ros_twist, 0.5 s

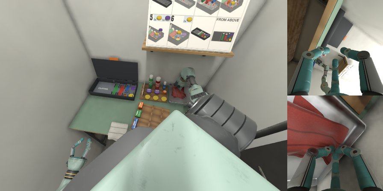R 338 -739 835, 19 -24 -95, 61 -74 30, 0, tips 0 -10 144, 6 5 143, -4 4 142. L 439 110 861, 66 -75 0, 66 58 49, 33, tips 0 25 147, 21 -12 147, -22 -12 147. Base. Head -42 52. Camera 79 -52 1538, 46 -41 -79, -67 -74 0

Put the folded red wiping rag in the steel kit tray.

right_twist: {linear: {x: -0.001, y: 0.001, z: 0.004}, angular: {x: 0.00, y: 0.00, z: 0.00}}
right_gripper: {position: 0.005}
right_thumb: {thumb_x: 0.000, thumb_y: -0.014, thumb_z: 0.010}
right_index: {index_x: 0.016, index_y: 0.008, index_z: 0.016}
right_middle: {middle_x: -0.016, middle_y: 0.010, middle_z: 0.018}
left_twist: {linear: {x: 0.000, y: 0.000, z: 0.000}, angular: {x: 0.00, y: 0.00, z: 0.00}}
left_gripper: {position: 0.033}
left_thumb: {thumb_x: 0.000, thumb_y: 0.000, thumb_z: 0.000}
left_index: {index_x: 0.000, index_y: 0.000, index_z: 0.000}
left_middle: {middle_x: 0.000, middle_y: 0.000, middle_z: 0.000}
cmd_vel: {linear: {x: 0.000, y: 0.000}, angular: {z: 0.000}}
head: {pan: 0.00, tilt: 0.00}
